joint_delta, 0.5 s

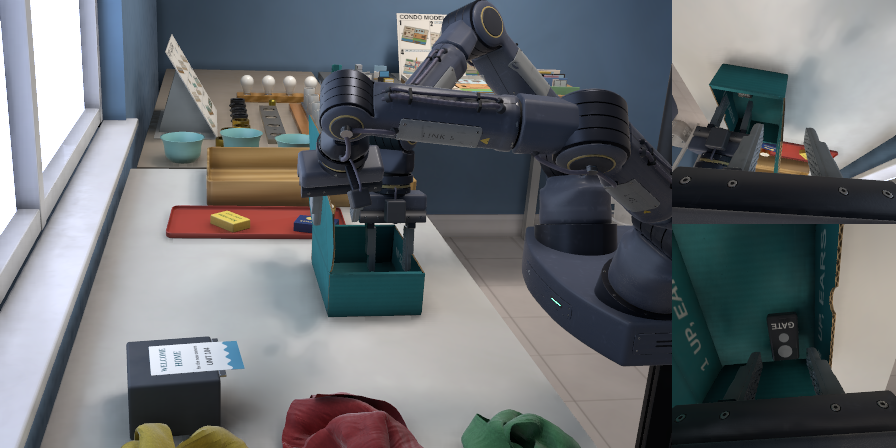R joints -24 51 12 80 -23 58 -44, 489 69 71, 0 14 -99, -100 1 0, 49. L joints 21 50 41 44 -16 94 -79, 605 208 206, -5 -56 -82, 100 2 -8, 45. Torso joints 425. Base. Camera 792 1366 596, -15 -93 -33, -99 15 4

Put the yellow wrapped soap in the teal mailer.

R558406501538526516484511 L500500500499500500500500 B500500500
